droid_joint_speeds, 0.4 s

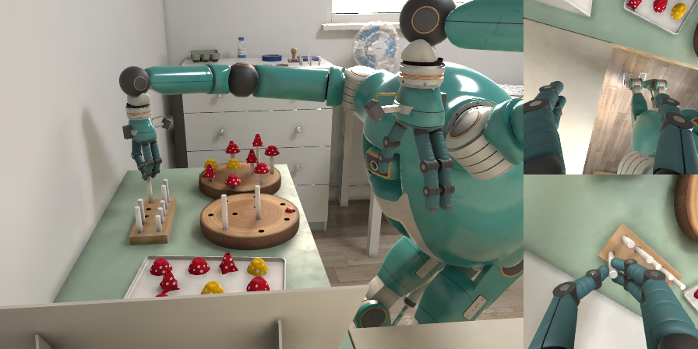R joints 116 50 -72 47 92 -96 -96, 681 -249 108, -1 0 -100, -49 87 1, 1, tips 0 -10 145, 12 8 147, -12 8 146. L joints 75 134 -16 130 -42 92 -51, 296 325 263, 0 0 -100, 0 -100 0, 126, tips 0 75 145, 12 -74 147, -12 -74 147. Torso joints 348. Base. Camera 677 874 528, -24 -90 -37, -96 27 -1

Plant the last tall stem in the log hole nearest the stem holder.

[0.30, 0.04, -0.08, 0.02, 0.13, -0.23, 0.06, 1.00, 0.000, 0.000, 0.000, 0.000, 0.000, 0.000, 0.000, 0.000, 0.000, 0.00, 0.00, 0.00, 0.00, 0.00, 0.00, 0.00, 0.00, 0.000, 0.000, 0.000, 0.000, 0.000, 0.000, 0.000, 0.000, 0.000, -0.001, 0.000, 0.000, 0.000]
